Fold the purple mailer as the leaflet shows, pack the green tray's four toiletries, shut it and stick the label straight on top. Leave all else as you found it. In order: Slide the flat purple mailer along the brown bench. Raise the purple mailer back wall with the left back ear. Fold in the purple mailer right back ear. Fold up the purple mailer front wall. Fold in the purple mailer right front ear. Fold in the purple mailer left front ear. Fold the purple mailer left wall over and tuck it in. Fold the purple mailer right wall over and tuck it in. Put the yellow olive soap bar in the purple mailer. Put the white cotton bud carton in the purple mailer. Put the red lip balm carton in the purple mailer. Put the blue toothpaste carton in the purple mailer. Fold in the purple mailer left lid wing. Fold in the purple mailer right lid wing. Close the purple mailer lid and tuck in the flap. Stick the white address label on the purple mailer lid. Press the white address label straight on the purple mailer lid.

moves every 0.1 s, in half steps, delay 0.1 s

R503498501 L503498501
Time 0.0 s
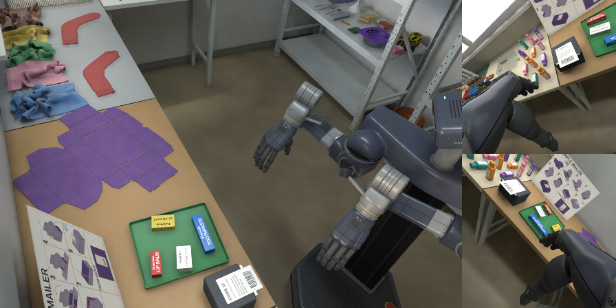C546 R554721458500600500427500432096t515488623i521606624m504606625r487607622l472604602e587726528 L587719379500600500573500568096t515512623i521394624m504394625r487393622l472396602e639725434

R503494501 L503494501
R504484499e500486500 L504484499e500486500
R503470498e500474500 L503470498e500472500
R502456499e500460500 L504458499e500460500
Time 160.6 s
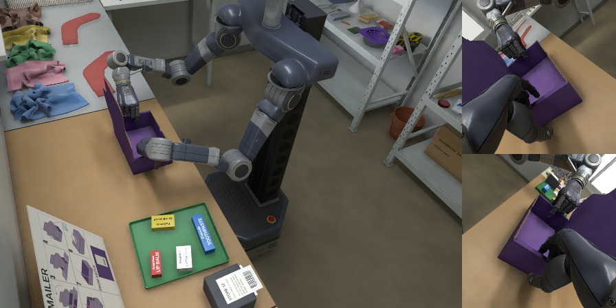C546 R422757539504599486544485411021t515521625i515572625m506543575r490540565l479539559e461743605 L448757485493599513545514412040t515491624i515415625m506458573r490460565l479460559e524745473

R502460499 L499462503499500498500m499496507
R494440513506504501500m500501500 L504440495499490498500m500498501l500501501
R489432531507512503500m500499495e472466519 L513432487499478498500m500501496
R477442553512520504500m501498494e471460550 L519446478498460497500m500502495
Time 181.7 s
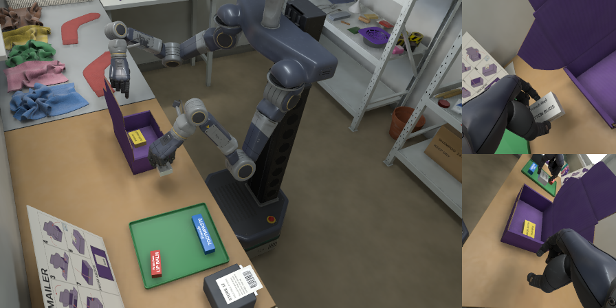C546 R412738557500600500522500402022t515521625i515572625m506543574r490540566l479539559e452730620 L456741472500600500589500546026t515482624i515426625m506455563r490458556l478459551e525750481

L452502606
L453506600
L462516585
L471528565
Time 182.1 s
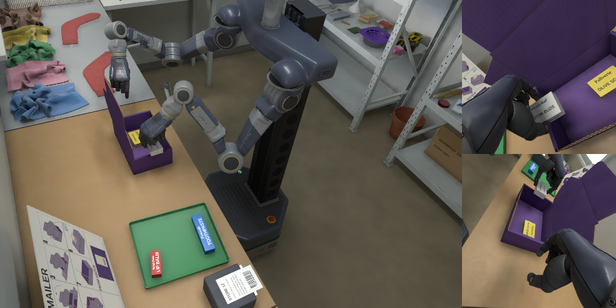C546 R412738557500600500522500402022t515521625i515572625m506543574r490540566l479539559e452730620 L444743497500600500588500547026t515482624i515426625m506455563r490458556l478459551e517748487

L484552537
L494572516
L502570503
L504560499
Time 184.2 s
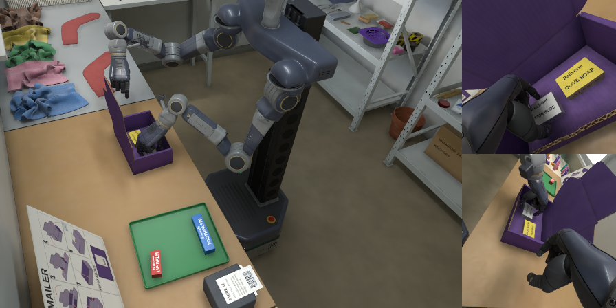C546 R412738557500600500522500402022t515521625i515572625m506543574r490540566l479539559e452730620 L442765502500600500588500547036t515488624i515419626m506456570r490460562l479461557e528755492

Lm500500504r500500502l500500502
L502496499m500500502r500500502l500500502
L502474499r500500502
L503446501r500500502
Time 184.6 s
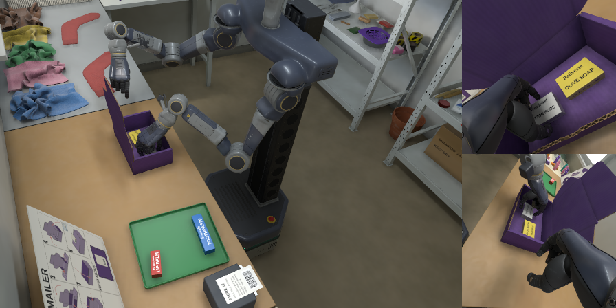C546 R412738557500600500522500402022t515521625i515572625m506543574r490540566l479539559e452730620 L442764502500600500588500547036t515488624i515419626m506456574r490460564l479461559e527755491

L502422499r500500502
L504412495e446462480
L512422478500502500500
L522444457500504500500
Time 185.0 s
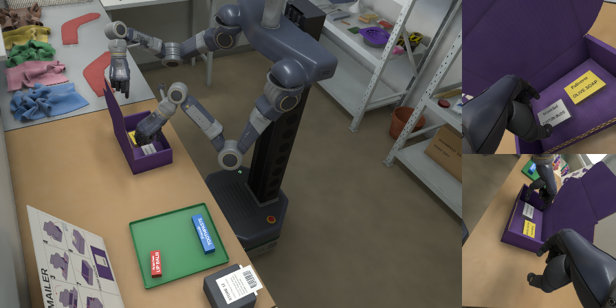C546 R412738557500600500522500402022t515521625i515572625m506543574r490540566l479539559e452730620 L443746500500600500589500546036t515488624i515419626m506456574r490460566l479461559e517748488

L535468429500506500500
L547484404500508500500
L556492385500510500500
L558492373500512500500
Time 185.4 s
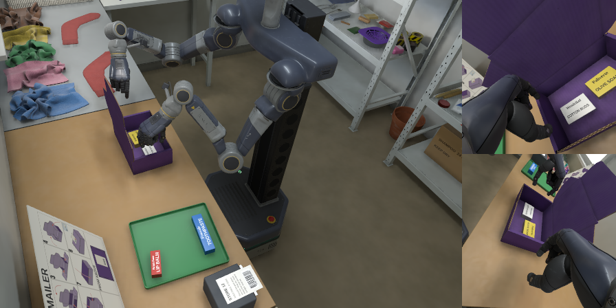C546 R412738557500600500522500402022t515521625i515572625m506543574r490540566l479539559e452730620 L450741484500600500591500542036t515488624i515419626m506456574r490460566l479461559e524750481

L551496366500512500500
L541500361500510500500
L528504357499510498500
L519506356500510500500
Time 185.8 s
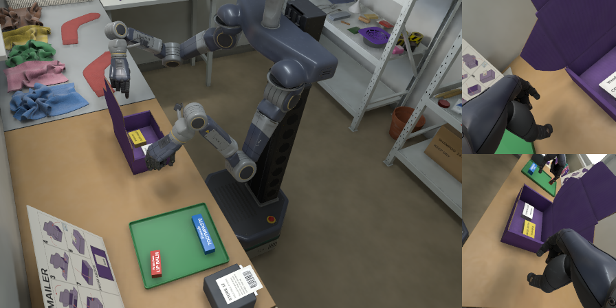C546 R412738557500600500522500402022t515521625i515572625m506543574r490540566l479539559e452730620 L460741451500600500594500533036t515488624i515419626m506456574r490460566l479461559e531749473

L514508357500510500500
L513508355498508501500
L513508355498508501500e507456441
L512510358498510501500e504448437
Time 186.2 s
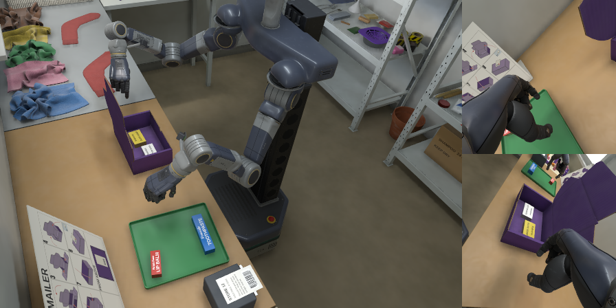C546 R412738557500600500522500402022t515521625i515572625m506543574r490540566l479539559e452730620 L463743423500600501596500527036t515488624i515419626m506456574r490460566l479461559e532741461

L511510364498508501500e499440441
L511510374498508501500
L507516397497506499500
L500524426497504499500
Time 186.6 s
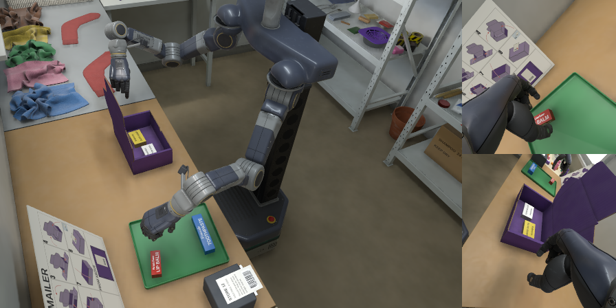C546 R412738557500600500522500402022t515521625i515572625m506543574r490540566l479539559e452730620 L465746391500600501598500520036t515488624i515419626m506456574r490460566l479461559e532728449

L492534458
L489540483
L492528498
L497510502
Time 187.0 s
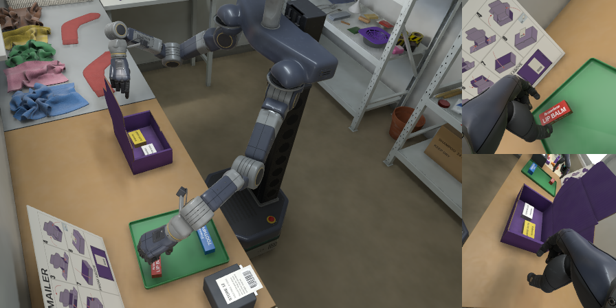C546 R412738557500600500522500402022t515521625i515572625m506543574r490540566l479539559e452730620 L463753385500600501598500519036t515488624i515419626m506456574r490460566l479461559e531725447

hold
hold
hold
hold
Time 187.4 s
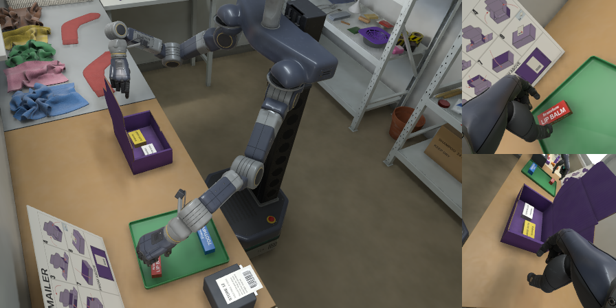C546 R412738557500600500522500402022t515521625i515572625m506543574r490540566l479539559e452730620 L463753385500600500598500519036t515488624i515419626m506456574r490460566l479461559e531725447

hold
L501498504
hold
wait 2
L501514502t500495500i501505500
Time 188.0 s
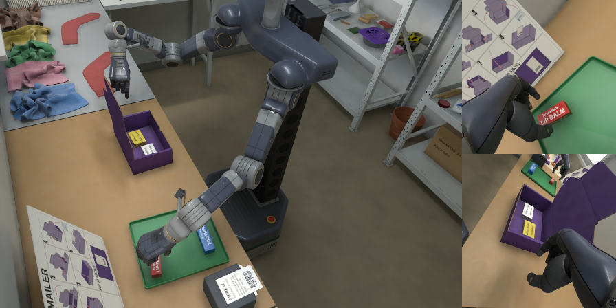C546 R412738557500600500522500402022t515521625i515572625m506543574r490540566l479539559e452730620 L463753386500600500598500519036t515488624i515419626m506456574r490460566l479461559e531725448

L502530503
L502536503t500495500i500505500
L501532502t500497500i500504500
L501530502t500492499i500508499m500500498r500500498l500500498
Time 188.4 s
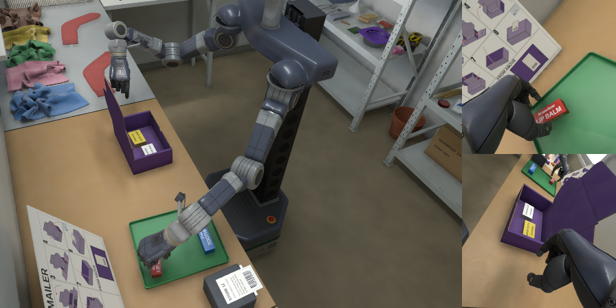C546 R412738557500600500522500402022t515521625i515572625m506543574r490540566l479539559e452730620 L463761386500600500598500519027t515483624i515424626m506456574r490460566l479461559e531728449

L503526501t500499500i500500499m500500501r499500500l500501500
L504516502t500501500i500498500m500500501
Lr500500501
L501498502
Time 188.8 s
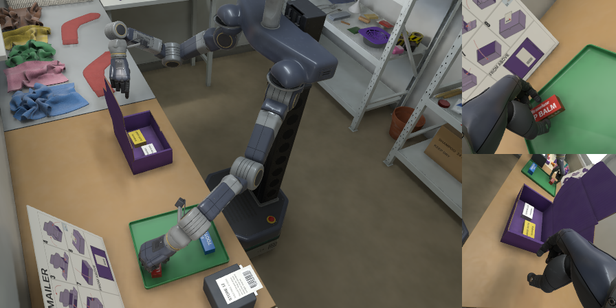C546 R412738557500600500522500402022t515521625i515572625m506543574r490540566l479539559e452730620 L463765386500600500598500519026t515482624i515425626m506456574r490460566l478461559e532729450

Lt500501500
Lt500496500i500504500
Lt500495500i500505500
Lt500495500i500505500
Lt500496500i500505500
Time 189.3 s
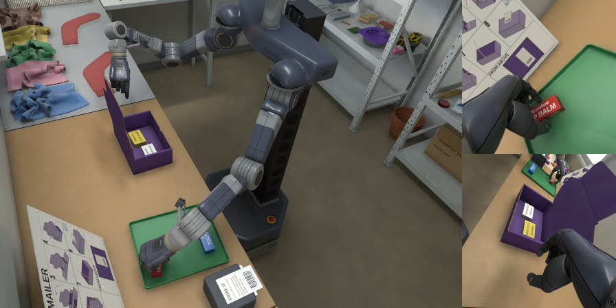C546 R412738557500600500522500402022t515521625i515572625m506543574r490540566l479539559e452730620 L463765386500600500598500519020t515477624i515429626m506456574r490460566l478461559e531729450

Lt500496500i500505500
Li500506500
Lt500496500i500503500
Lt500497499i500504499m500500499
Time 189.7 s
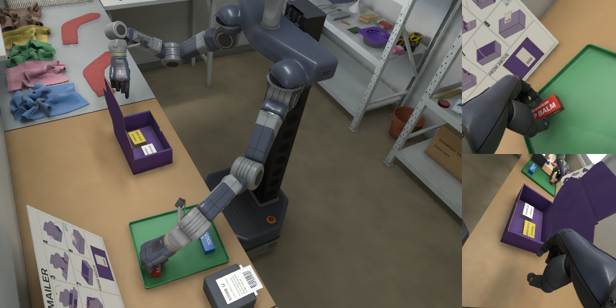C546 R412738557500600500522500402022t515521625i515572625m506543574r490540566l479539559e452730620 L463764386500600500598500519015t515475625i515433626m506456574r490460566l478461559e531729450

Lt500493498i501508497m500500497r500500498l501499498
Lt501489497i502512496r500500497
Lm500500497r500500497l501499497
Li501510498m500500497r500500497
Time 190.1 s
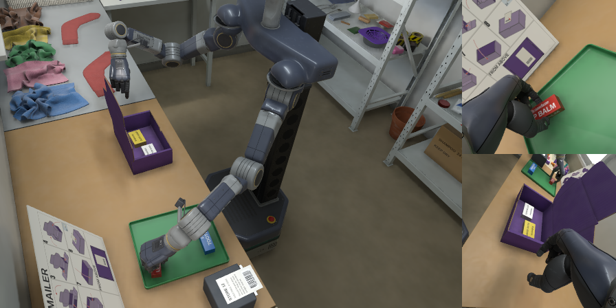C546 R412738557500600500522500402022t515521625i515572625m506543574r490540566l479539559e452730620 L463765386500600500598500519014t515474624i516435625m506456571r490460563l479460557e531729450

Lt501489498m500500497r500500497l500500498
Lm500500497r500500497l500500498
hold
Lm500500497r500499497l500499498
L501494502
